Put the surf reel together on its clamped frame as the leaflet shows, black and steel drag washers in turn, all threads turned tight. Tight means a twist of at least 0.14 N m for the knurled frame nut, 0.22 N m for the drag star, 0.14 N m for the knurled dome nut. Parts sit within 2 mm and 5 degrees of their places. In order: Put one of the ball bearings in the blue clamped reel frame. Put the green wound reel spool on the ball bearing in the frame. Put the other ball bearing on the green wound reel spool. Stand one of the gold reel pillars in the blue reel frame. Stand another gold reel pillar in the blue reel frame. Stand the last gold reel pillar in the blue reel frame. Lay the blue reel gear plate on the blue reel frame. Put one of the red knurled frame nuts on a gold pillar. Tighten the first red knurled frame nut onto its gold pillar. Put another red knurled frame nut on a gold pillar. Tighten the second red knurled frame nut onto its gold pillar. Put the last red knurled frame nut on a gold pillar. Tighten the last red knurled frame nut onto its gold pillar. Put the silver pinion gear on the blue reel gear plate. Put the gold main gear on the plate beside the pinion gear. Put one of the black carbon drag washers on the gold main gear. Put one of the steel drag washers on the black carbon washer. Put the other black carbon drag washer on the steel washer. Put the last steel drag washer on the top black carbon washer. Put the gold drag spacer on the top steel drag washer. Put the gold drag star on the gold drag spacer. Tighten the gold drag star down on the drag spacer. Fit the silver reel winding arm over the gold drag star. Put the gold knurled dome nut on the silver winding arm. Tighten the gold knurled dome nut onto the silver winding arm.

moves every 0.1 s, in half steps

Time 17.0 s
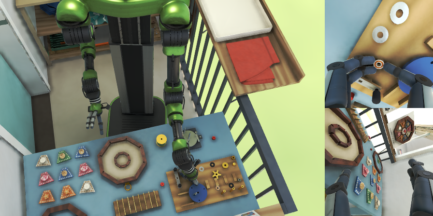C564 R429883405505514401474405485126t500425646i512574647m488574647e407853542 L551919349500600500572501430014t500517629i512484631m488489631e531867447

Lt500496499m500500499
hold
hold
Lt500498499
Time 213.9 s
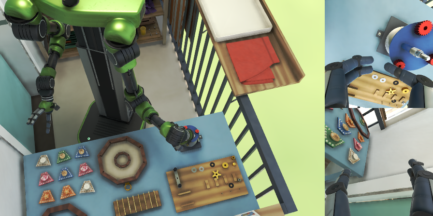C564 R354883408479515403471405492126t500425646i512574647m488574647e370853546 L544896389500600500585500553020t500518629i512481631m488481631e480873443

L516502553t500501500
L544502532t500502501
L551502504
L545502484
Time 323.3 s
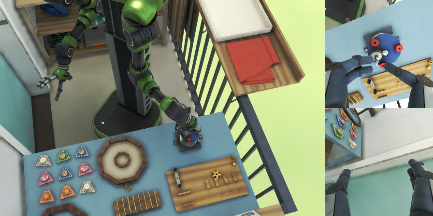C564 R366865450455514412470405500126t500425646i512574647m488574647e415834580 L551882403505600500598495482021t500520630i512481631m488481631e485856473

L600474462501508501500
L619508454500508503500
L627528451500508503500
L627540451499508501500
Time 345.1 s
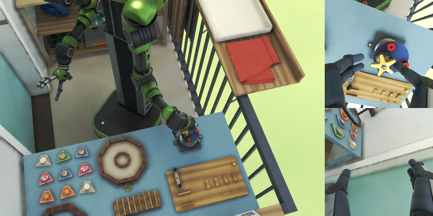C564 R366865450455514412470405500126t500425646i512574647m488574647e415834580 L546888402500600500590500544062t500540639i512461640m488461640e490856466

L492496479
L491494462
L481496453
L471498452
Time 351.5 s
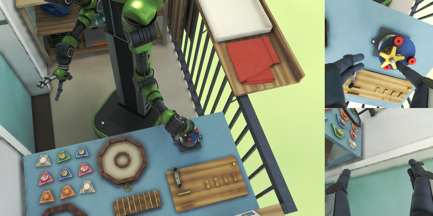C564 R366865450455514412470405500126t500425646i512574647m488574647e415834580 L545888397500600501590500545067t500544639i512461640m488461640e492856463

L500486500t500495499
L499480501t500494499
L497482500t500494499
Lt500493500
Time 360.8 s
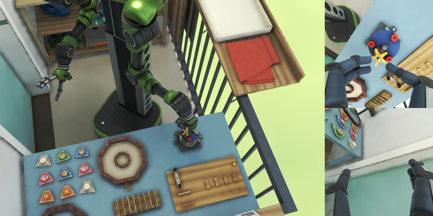C564 R366865450455514412470405500126t500425646i512574647m488574647e415834580 L549880403500600500577500436028t500522629i512478631m488478630e483855475

hold
hold
L498486496500492500500t500498500i500501500m500501500
L498474490500482500500t500492496i500506498m500506498
L495476479500460500500t500498499i500502500m500502500
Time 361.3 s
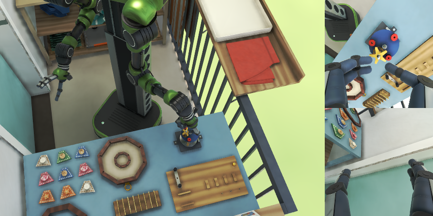C564 R366865450455514412470405500126t500425646i512574647m488574647e415834580 L549877403500600500580500440022t500519628i512480630m488480630e483855474

L494490468499440499500t500492496i500507498m500507498
L491506459499424499500t500502502i500499501m500499501
L491514456499416499500i500500501m500500501
L491518456500414497500i500498501
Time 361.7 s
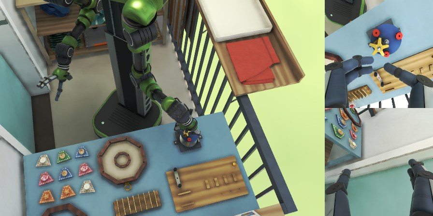C564 R366865450455514412470405500126t500425646i512574647m488574647e415834580 L547877397500600500597500476021t500519629i512482630m488481630e488856469

L491518456500412497500
L490518455500412497500
L490518455499412499500
L490520455496414496500
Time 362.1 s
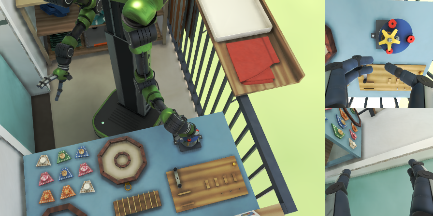C564 R366865450455514412470405500126t500425646i512574647m488574647e415834580 L546880390501600500597499524022t500520629i512481630m488481631e493856460

L490520455488418492500
L487522452475424485500
L487524452462430482500
L487526452453432483500
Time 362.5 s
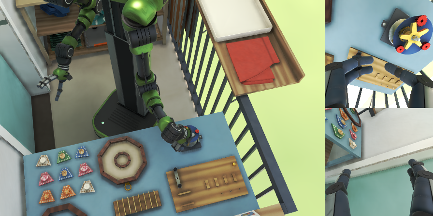C564 R366865450455514412470405500126t500425646i512574647m488574647e415834580 L544883382511599488579499561022t500520629i512481630m488481631e495855454

L487526455447434489500
L488524459443434499500
L490522464444434508500
L492520468445434515500
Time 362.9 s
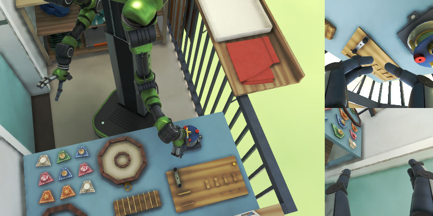C564 R366865450455514412470405500126t500425646i512574647m488574647e415834580 L542887375520592465553520583022t500520629i512481630m488481631e493855457

L493518469448434520500
L493518472453432527500
L493518475457432531500
L495516476462430535500
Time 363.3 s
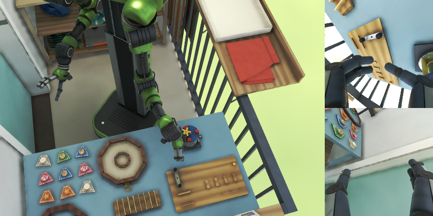C564 R366865450455514412470405500126t500425646i512574647m488574647e415834580 L541890370524584450516547587022t500520629i512481630m488481631e493855459

L495516476465430538500
L495514476469428539500
L495514476475428542500
L495514476481428545500
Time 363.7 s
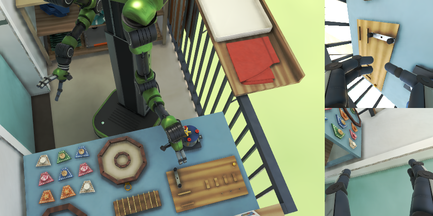C564 R366865450455514412470405500126t500425646i512574647m488574647e415834580 L541892366527580447472559576022t500520629i512481630m488481631e494855458

L495514476485428546500
L495514476489428547500
L495516473495428550500
L493516472502430551500
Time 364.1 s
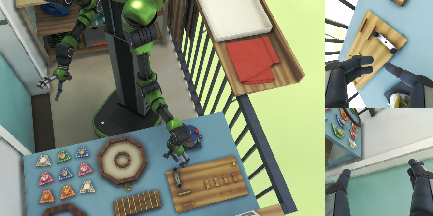C564 R366865450455514412470405500126t500425646i512574647m488574647e415834580 L540894361526584452432551553022t500520629i512481630m488481631e496855454

L496516469509430552500
L494518468516432550500
L496520466525434550500
L496522463534438548500
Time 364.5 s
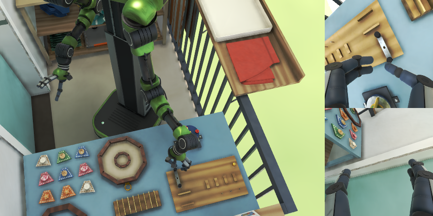C564 R366865450455514412470405500126t500425646i512574647m488574647e415834580 L539897356516594469406524525022t500520629i512481630m488481631e502852445

L496524461541442546500
L496528461544446544500
L494532462544448538500
L495538470532446527500
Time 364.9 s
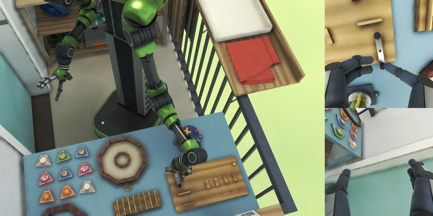C564 R366865450455514412470405500126t500425646i512574647m488574647e415834580 L538902351499600494400499498022t500520629i512481630m488481631e511845430

L495546479518444516500
L497552489507458507500
L498552496
L499540499
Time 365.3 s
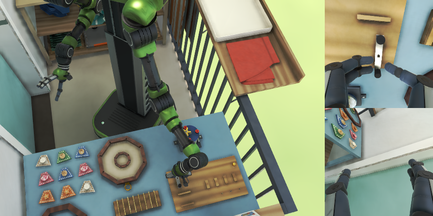C564 R366865450455514412470405500126t500425646i512574647m488574647e415834580 L537909349495600500403495477022t500520629i512481630m488481631e514843426

L500526500
L500514500499498499500
hold
L499504501
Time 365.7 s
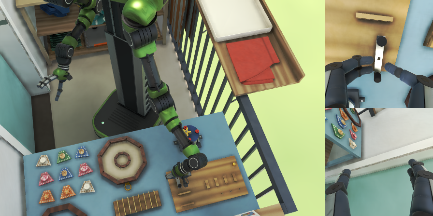C564 R366865450455514412470405500126t500425646i512574647m488574647e415834580 L537912349495600499403495476022t500520629i512481630m488481631e514843426

hold
hold
L500514500499500501500
L499526499
L499532499
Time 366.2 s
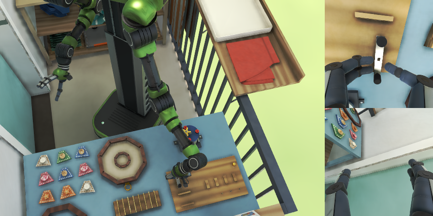C564 R366865450455514412470405500126t500425646i512574647m488574647e415834580 L537914349495600499403495476022t500520629i512481630m488481631e514843426

L499528499
L499520501
hold
hold
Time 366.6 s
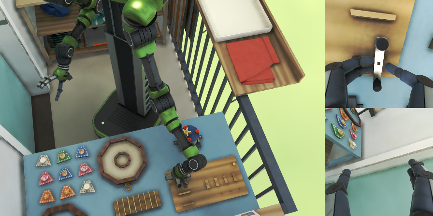C564 R366865450455514412470405500126t500425646i512574647m488574647e415834580 L537917348495600499403494476022t500520629i512481630m488481631e514842425

hold
hold
Lt500496500i500504500m500504500
Lt500495500i500505500m500505500
Lm500505500
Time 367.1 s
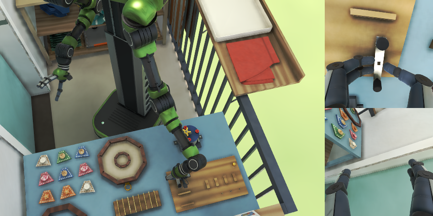C564 R366865450455514412470405500126t500425646i512574647m488574647e415834580 L537917349495600499403494476015t500517629i512484630m488484631e514842426

Lt500495500i500505500m500505500
Lt500495500i500505500m500505500
Lt500495500i500505500m500505500
Lt500499499i500501499m500501499
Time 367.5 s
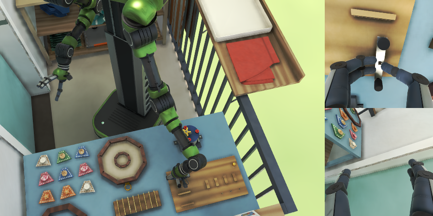C564 R366865450455514412470405500126t500425646i512574647m488574647e415834580 L537916349495600498403494476008t500513630i512487631m488488632e514842426

Lt500498498i500502498m500502498
Lt500497497m500503497
Lt500495498i500505498m500505498
Lt500494498
Lt500494497m500506498
Lt500493496i500506497
Lm500507497
hold
L500500500t500492495i500507496m500508496
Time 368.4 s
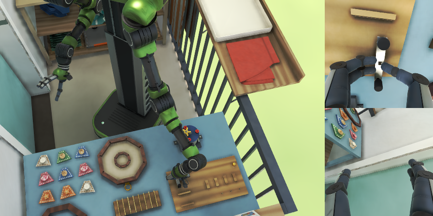C564 R366865450455514412470405500126t500425646i512574647m488574647e415834580 L537917349495600499403494476008t500513629i512487631m488487631e514842426

L499484501500498500500
L500464506500494500500
L505444527500476500500
L510432551500454500500
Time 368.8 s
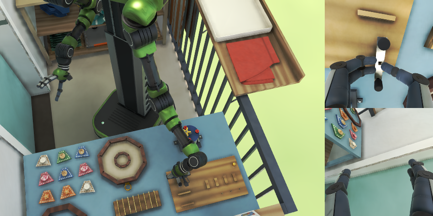C564 R366865450455515412470405500126t500425646i512574647m488574647e415834580 L538911350495600498405494469008t500513629i512487631m488488631e513844428

L514428576500434500500
L516428591500424500500
L515428598500420500500
L517430600500418500500
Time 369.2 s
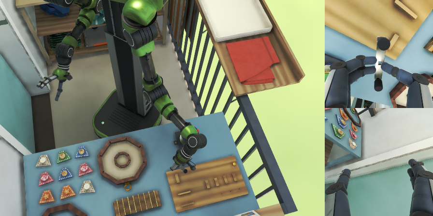C564 R366865450455514412470405500126t500425646i512574647m488574647e415834580 L540899364496600496424495435008t500513629i512487631m488488631e506852444

L518432601500416500500
L518434601500416500500
L517434603500416500500
L517434603500416500500
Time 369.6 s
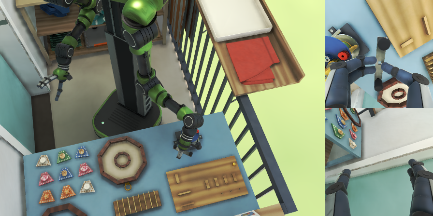C564 R366865450455514412470405500126t500425646i512574647m488574647e415834580 L543889380498600495461494408008t500513629i512487631m488488631e496855459

L517434603500416500500
L518436601500418500500
L519442600500420500500
L518452593500426500500
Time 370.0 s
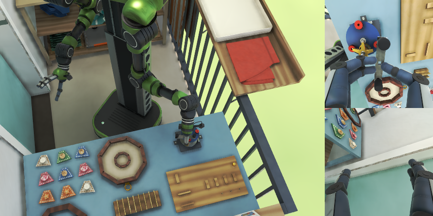C564 R366865450455514412470405500126t500425646i512574647m488574647e415834580 L547878397500600494510494401008t500513629i512487631m488488631e485856471

L511480570501446499500
L507506542503466500500
L502520521
L503518508
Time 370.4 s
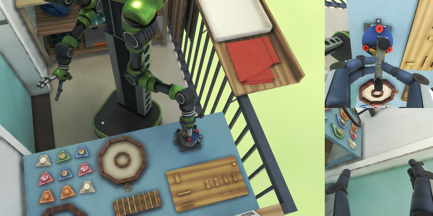C564 R366865450455514412470405500126t500425646i512574647m488574647e415834580 L548879403501600495524495403008t500513629i512487631m488488631e481855474

hold
hold
hold
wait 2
L500504500
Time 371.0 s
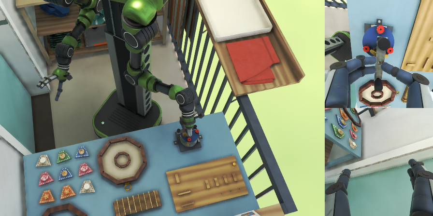C564 R366865450455514412470405500126t500425646i512574647m488574647e415834580 L548879403501600495525495403008t500513629i512487631m488488631e481855474

L499510501499500499500
L500514503
L500516503
L500516503499498499500
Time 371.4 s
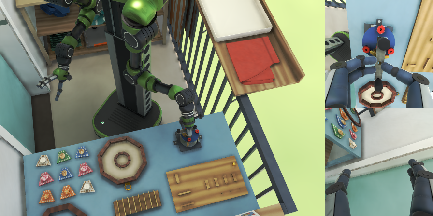C564 R366865450455514412470405500126t500425646i512574647m488574647e415834580 L548881403502600494525494403008t500513629i512487631m488488631e480855475

L501516501
L501518501
L500518503
L499518501
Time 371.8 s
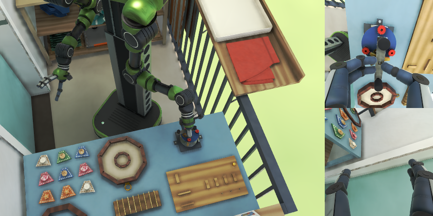C564 R366865450455514412470405500126t500425646i512574647m488574647e415834580 L548883404502600494525494403008t500513629i512487631m488488631e479855476

L499516501
L500512500
hold
hold
hold
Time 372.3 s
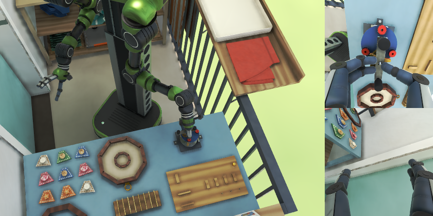C564 R366865450455514412470405500126t500425646i512574647m488574647e415834580 L548885404502600494525494403008t500513629i512487631m488488631e478855476

L500504500500494500500
L499502499500488500500
hold
hold
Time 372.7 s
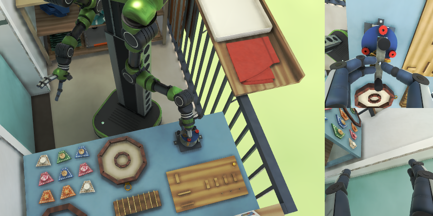C564 R366865450455514412470405500126t500425646i512574647m488574647e415834580 L548885404503600494530494405008t500513629i512487631m488488631e478855477

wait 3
L500504500t500495498i500503499m500504498
Lt500501500i500501500m500501500
Lt500502500i500498500m500498500
Lt500503500i500497500m500497500
Lt500505500i500495500m500495500
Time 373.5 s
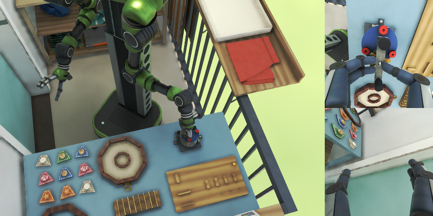C564 R366865450455514412470405500126t500425646i512574647m488574647e415834580 L548885404503600494530493405011t500514629i512486631m488486631e478855477

L500502500m500495500
Lt500504500i500497500
Lt500502500
hold
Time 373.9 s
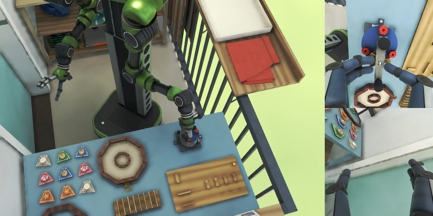C564 R366865450455514412470405500126t500425646i512574647m488574647e415834580 L548885404503600494530494405020t500519629i512482631m488482631e478855477

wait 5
L500474500t500501501i500499500
L504446498500498500500
L521424489500496500500t500501500
L542424479501492501500
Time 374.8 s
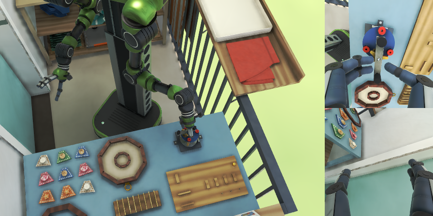C564 R366865450455514412470405500126t500425646i512574647m488574647e415834580 L549878403503600494531493405021t500520630i512481631m488482631e480855475

L572454460501488501500
L597494448503484503500
L612528440503482503500
L618548437503482503500
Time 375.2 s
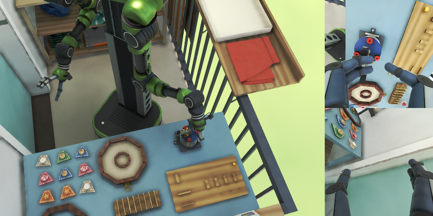C564 R366865450455514412470405500126t500425646i512574647m488574647e415834580 L562874396502600495538495408022t500520629i512481631m488482631e493856464

L619558439503482500500
L618564440503482500500
L616568439501482499500
L616568439501482499500
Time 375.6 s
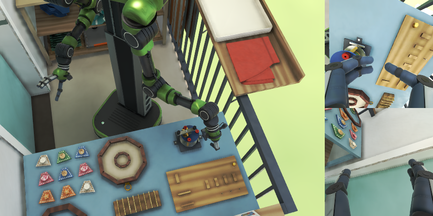C564 R366865450455514412470405500126t500425646i512574647m488574647e416834580 L580884386501600498547498412022t500520629i512481631m488482631e506853454

L616570439501482499500
L615570440501482499500
L615570440500482500500
L612570440501482501500
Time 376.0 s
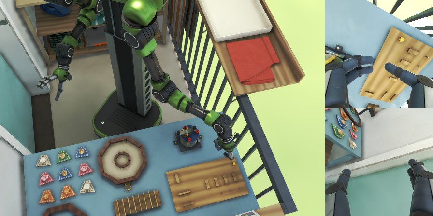C564 R366865450455514412470405500126t500425646i512574647m488574647e416834580 L599894377500600499555499417022t500520629i512481631m488482631e520847444

L608572445501482501500
L598572449501484499500
L571568465500488497500
L540558480
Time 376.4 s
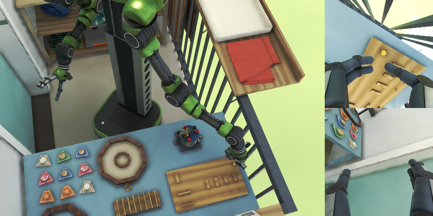C564 R366865450455514412470405500126t500425646i512574647m488574647e416834580 L615905368499600500563501422022t500520629i512481631m488482631e536836433

L515544492
L504528498499498499500
hold
hold
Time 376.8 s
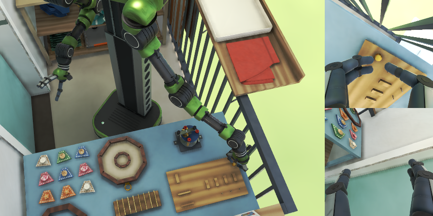C564 R366865450455514412470405500126t500425646i512574647m488574647e415834580 L617911367500600500564500423022t500520629i512481631m488482631e539833431

hold
hold
hold
L500518500501490499500
L500536500501480499500
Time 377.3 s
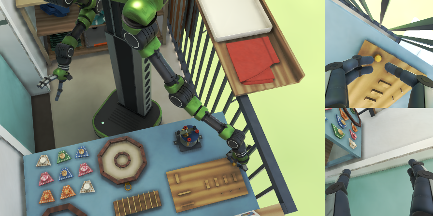C564 R366865450455514412470405500126t500425646i512574647m488574647e415834580 L617912367500600500565500424022t500520629i512481631m488482631e539833430

L500546500501480499500
L500546500
L500532500
hold
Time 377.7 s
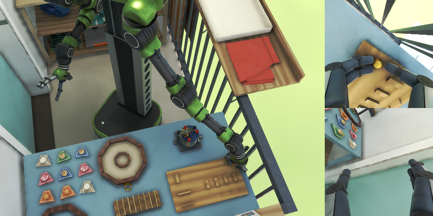C564 R366865450455514412470405500126t500425646i512574647m488574647e415834580 L617918367500600500571500429022t500520629i512481631m488482631e541830428

L499508501
hold
hold
Lt500496500i500505500m500505500
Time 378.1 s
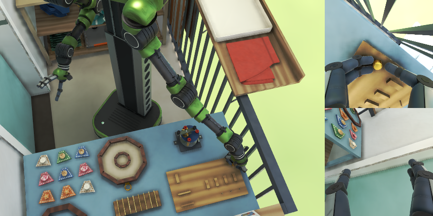C564 R366865450455514412470405500126t500425646i512574647m488574647e415834580 L617919367500600500571500430022t500520629i512481631m488482631e541829427

Lt500495500
Li500505500m500506500
Lt500495500i500505499m500506499
Lt500495500i500505499m500506499
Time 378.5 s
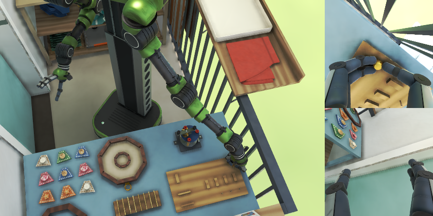C564 R366865450455514412470405500126t500425646i512574647m488574647e415834580 L617919367500600500571500430010t500515629i512487631m488488631e541829428

Lt500495500i500505500m500505500
Lt500499499i500501499m500500499
Lt500497497i500502498m500502498
Lt500496497
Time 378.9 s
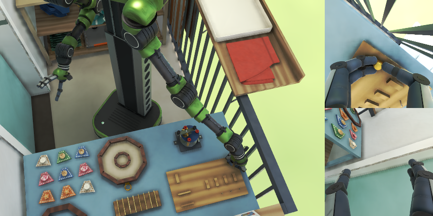C564 R366865450455514412470405500126t500425646i512574647m488574647e415834580 L617919367500600500571500430008t500514629i512488630m488489630e541829428

Li500503498
L500500500m500503499
hold
hold
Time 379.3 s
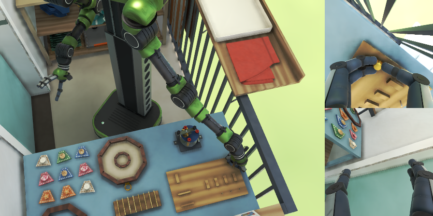C564 R366865450455514412470405500126t500425646i512574647m488574647e415834580 L617919367500600500571500430007t500513629i512488630m488489631e541829427

hold
L500480500
L499456501
L494422503500502500500
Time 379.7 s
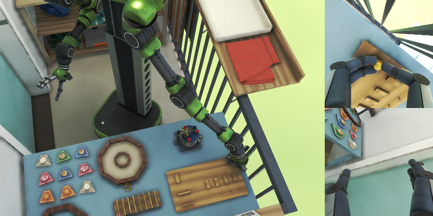C564 R366865450455514412470405500126t500425646i512574647m488574647e415834580 L617915367500600500571500430007t500513629i512488630m488489631e540831428

L483398509500506500500
L457390523501514501500
L429398538503520503500
L404412550503524503500
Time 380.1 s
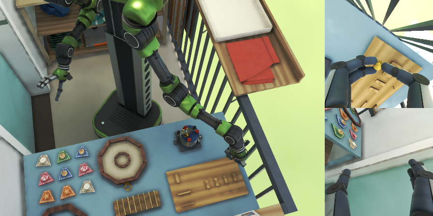C564 R366865450455514412470405500126t500425646i512574647m488574647e415834580 L611899371500600501566500425007t500513629i512488630m488489631e532839435

L389424558503526503500
L379436563503528503500
L375444564503528503500
L372450564504528504500
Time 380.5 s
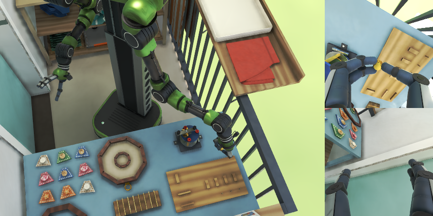C564 R366865450455514412470405500126t500425646i512574647m488574647e415834580 L592888380500600502554501416007t500513629i512488630m488489631e518849445

L371452566504528504500
L372454567504528504500
L372454567504528504500
L374454566504526504500
